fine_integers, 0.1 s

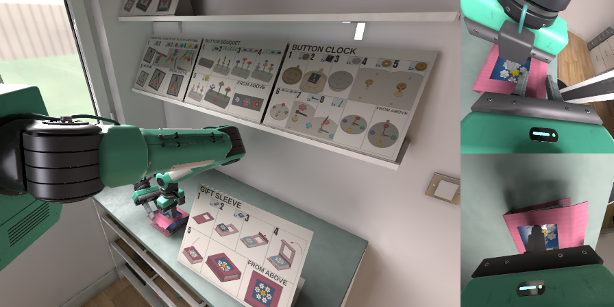R 533 -169 31, 0 1 -100, -89 47 1, 0. L 502 -112 64, -51 -67 -54, -86 44 27, 38. Base. Camera -210 -577 786, 86 18 -48, 20 -98 0
53336,-16872,3060,-16237,26878,143,0,50242,-11233,6356,12592,-17556,3490,3756,0,0,0

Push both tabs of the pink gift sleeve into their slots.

53319,-16901,2506,-16223,26874,156,0,50328,-11182,6293,12603,-17551,3480,3756,3,5,1
